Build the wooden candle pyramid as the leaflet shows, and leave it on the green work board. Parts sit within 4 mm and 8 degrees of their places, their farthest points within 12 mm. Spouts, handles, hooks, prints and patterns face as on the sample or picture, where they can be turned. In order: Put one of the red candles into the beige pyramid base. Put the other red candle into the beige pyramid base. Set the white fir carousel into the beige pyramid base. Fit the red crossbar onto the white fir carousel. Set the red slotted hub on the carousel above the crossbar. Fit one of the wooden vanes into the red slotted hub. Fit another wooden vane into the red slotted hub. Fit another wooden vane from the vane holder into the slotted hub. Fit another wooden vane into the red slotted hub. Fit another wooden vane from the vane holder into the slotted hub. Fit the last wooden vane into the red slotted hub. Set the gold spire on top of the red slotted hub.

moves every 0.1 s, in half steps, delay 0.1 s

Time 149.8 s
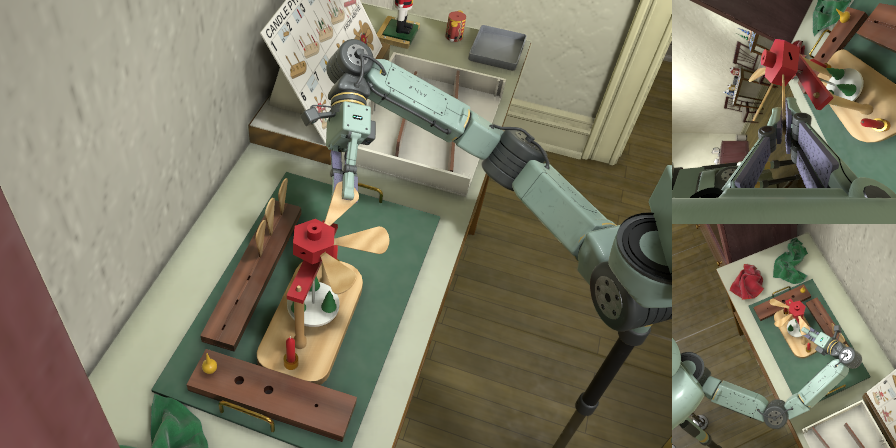C548 R509720464494539408466586539002e594736501

R488502501512486490500
R493506496507494494500
R508514491499514502500
R503510495504504499500
R488502501512486490500
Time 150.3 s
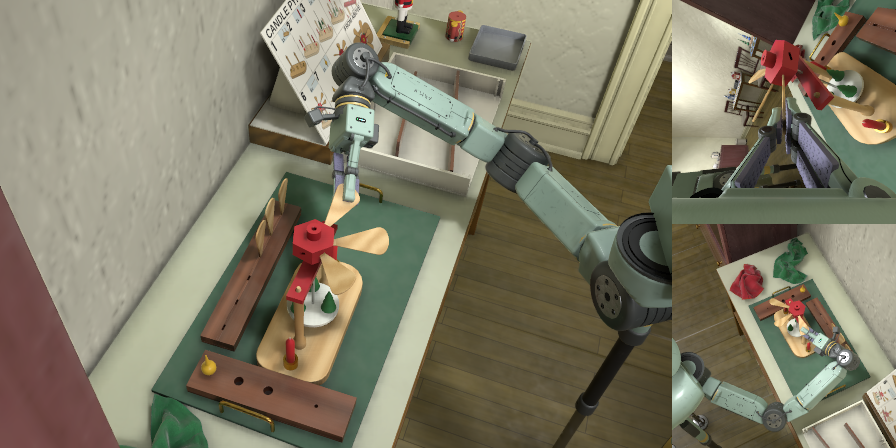C548 R509720463492538408466586539002e593736501

R493508498507496494500
R508516491499514502500e539520512
R503510495504504499500
R488502501512486490500
R494506495507496494500
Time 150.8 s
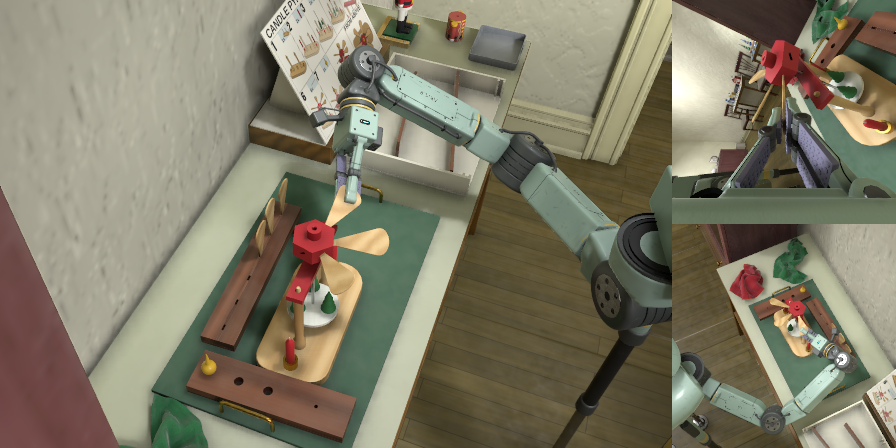C548 R509720463492539408465585539002e593735501

R508514491499514502500
R501510498503504497500
R488502501511484488500
R494508495507494494500
R510516493499514504500
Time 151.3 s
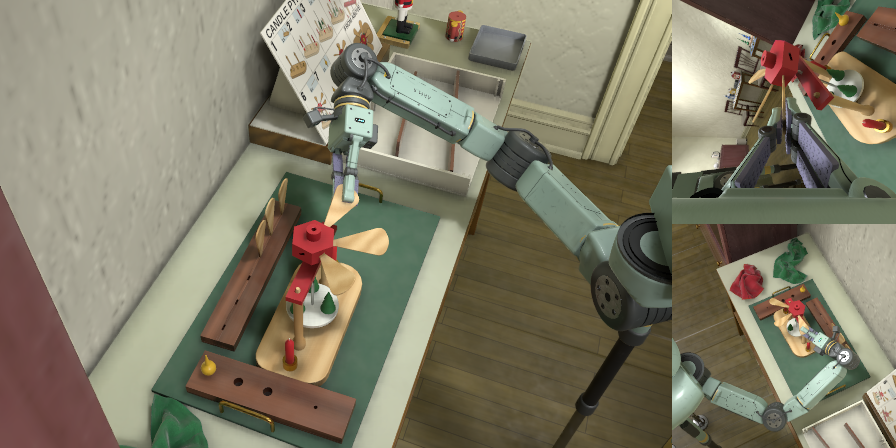C548 R508719463497540408466586539002e590732500

R503510497504504499500
R486502502513484488500
R489504497510488491500
R503510495504504499500
R507512494
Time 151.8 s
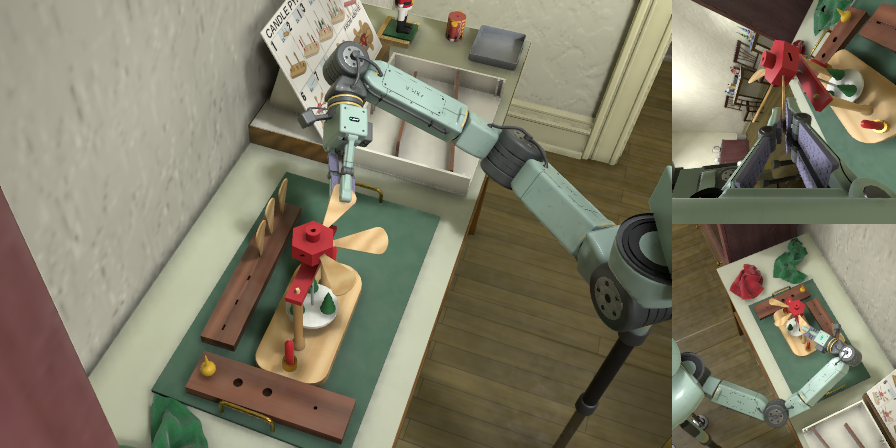C548 R507719463498540409465586538002e588732500

hold
R499508498505500496500
hold
hold
R493508498507492494500
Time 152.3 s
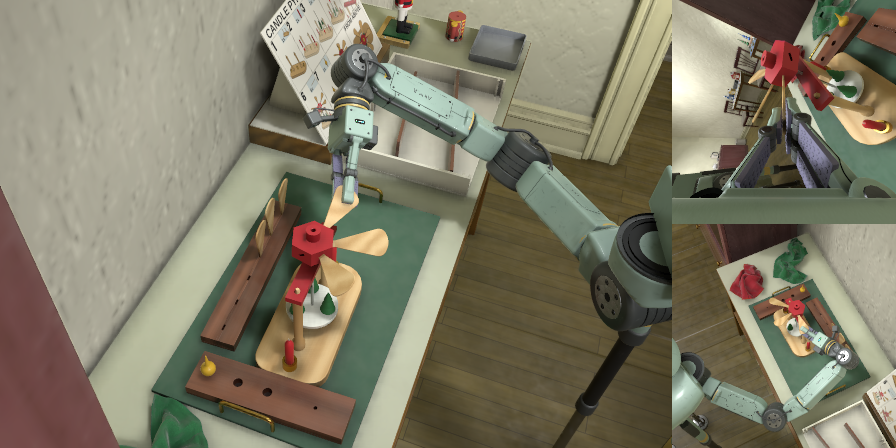C548 R508720463494539408465585539002e592734500

R489508497508488491500
R498514492505502496500
R509520487501518504500
R500516492505504496500
R487508498511484488500
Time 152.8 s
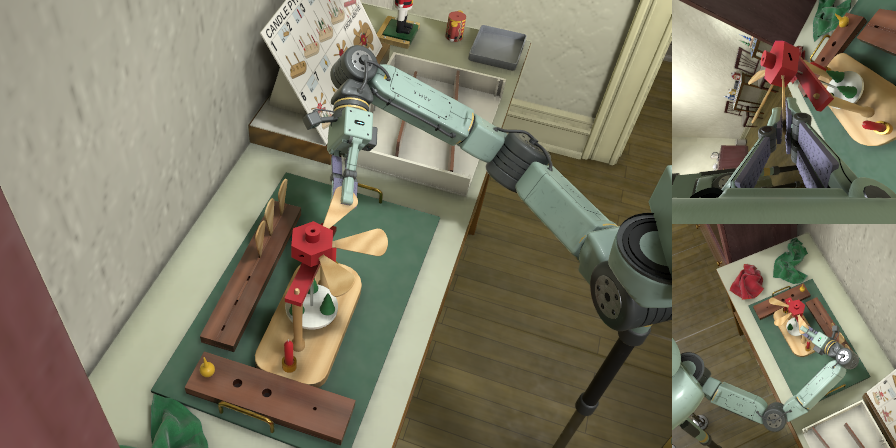C548 R509720462490538408465585539002e593736500

R493512496509496493500
R507518488502514501500
R502514493507504496500
R487506499513486488500
R493512496509496493500
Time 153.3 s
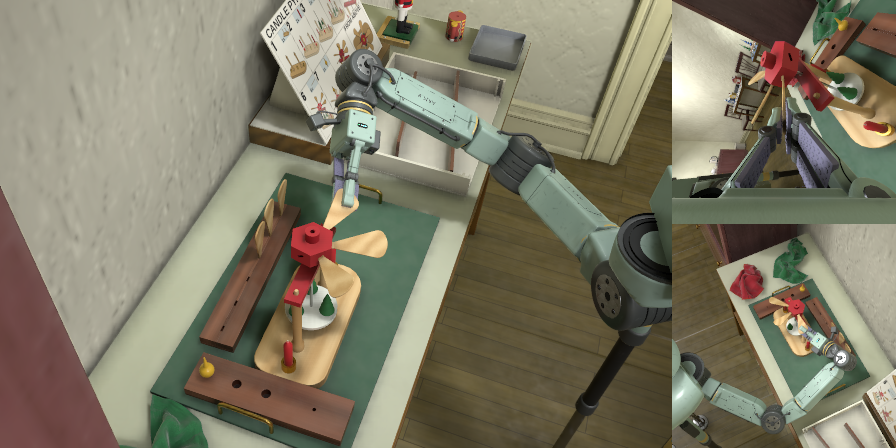C548 R508720461492538408465585538002e593736500

R507518490501514502500
R506516492504510499500
R495508497510494491500
R491508498
R495510497509496493500
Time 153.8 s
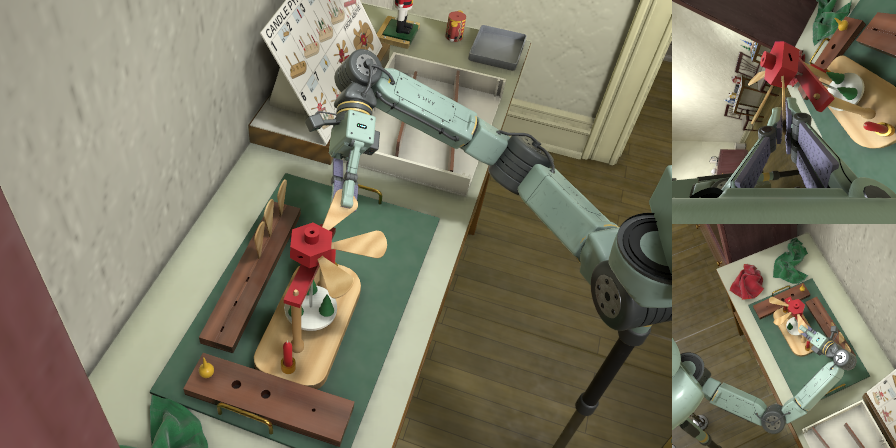C548 R508720461492538408465586538002e592736500

hold
hold
R495512497
R493512498
R498512494
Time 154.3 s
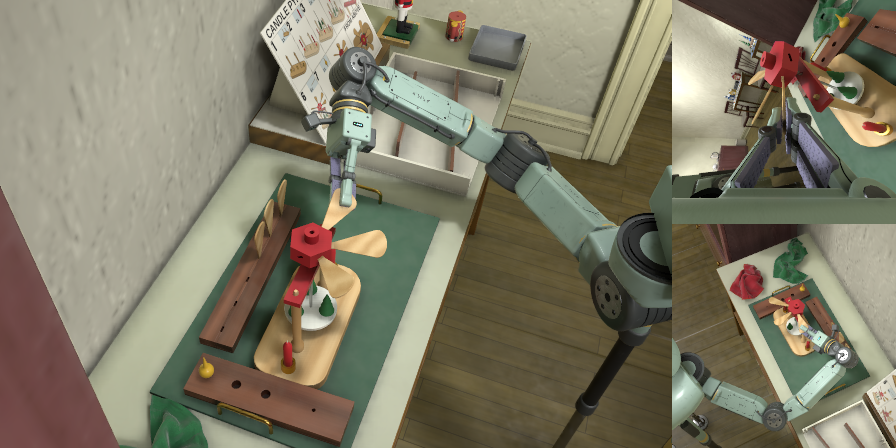C548 R507720461494539408465586538002e591735500

R503512489
R500512492
R491512496
R496512495
R503514489
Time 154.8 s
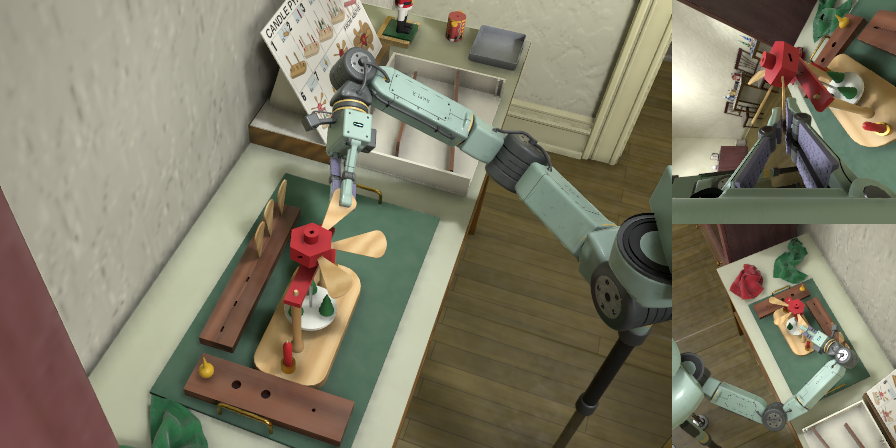C548 R507720461494539408465585538002e591735500

R501514489
R496512493
R494512493
hold
hold
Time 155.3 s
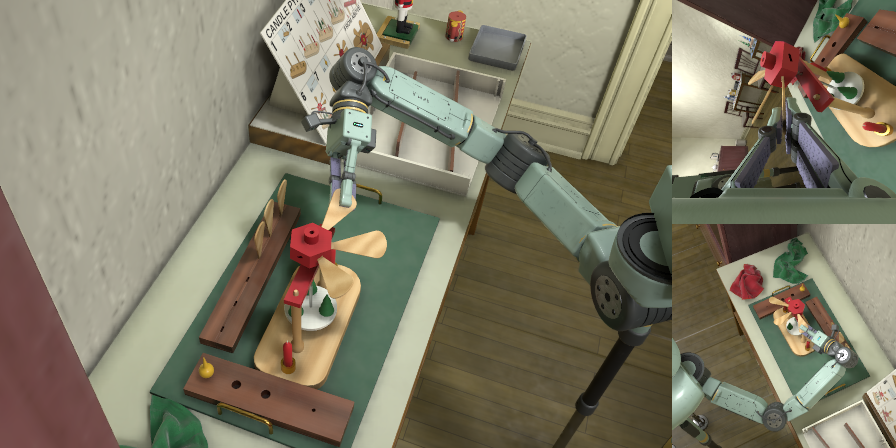C548 R507720461494539408465585538002e591735500

R491512496508492491500
R489510497510488491500
R500516492505502496500
R511522487499518504500
R500516494505504496500
